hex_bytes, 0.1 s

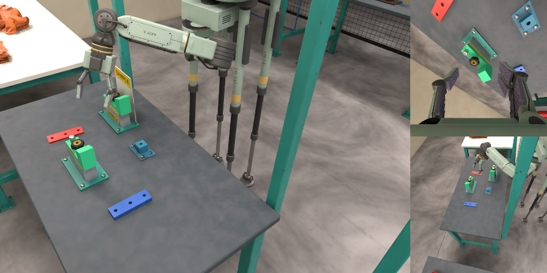R -340 581 892, -24 91 -33, 97 21 -12, 80. Base. Camera 1632, 2 63 77, 100 -3 0

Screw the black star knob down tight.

done
